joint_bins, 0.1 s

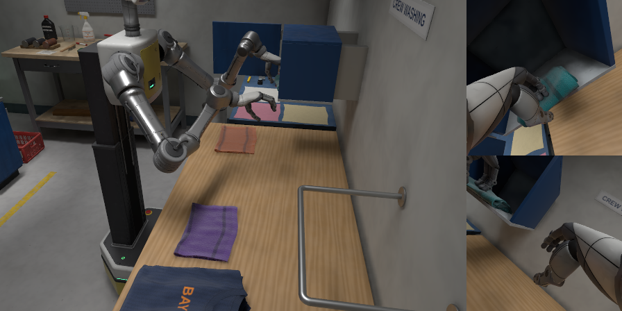R joints 38 38 -54 125 -10 -65 66, 637 -55 1113, 58 20 -79, 74 26 62, 61, tips 12 12 134, 25 90 135, 7 90 135, -11 90 132. L joints 38 21 -5 118 14 -106 23, 669 268 1153, 18 1 -98, -98 -1 -18, 36, tips 14 -25 135, 25 -78 136, 6 -77 136, -11 -73 132. Torso joints 825. Base. Camera 718 -1504 1749, -13 85 -51, 99 15 1

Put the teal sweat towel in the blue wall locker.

130 122 127 128 125 121 128 159 128 128 128 128 128 128 128 128 128 128 128 128 123 128 130 136 126 134 127 162 128 128 128 128 128 128 128 124 128 128 125 127 128 128 128 128
